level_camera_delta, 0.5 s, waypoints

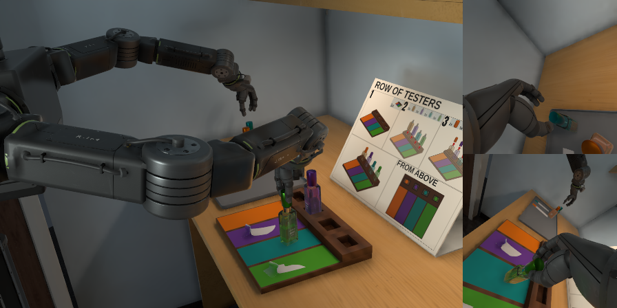R 63 471 866, -1 100 1, -16 -2 99, 16, tips 13 23 104, 20 52 106, 6 51 105, -9 36 47, -18 35 43. L 2 460 1440, 0 100 0, -53 0 -85, 38, tips 12 -14 104, 20 -65 105, 5 -65 105, -8 -34 56, -18 -33 50. Base. Camera 604, -5 39 92, 99 12 0

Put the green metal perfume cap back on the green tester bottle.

R501514500500500500485t501511497i499494498m500495498r500500500l500500500 L500500500500500500501t500500500i500500500m500500500r500500500l500500500 B500500500
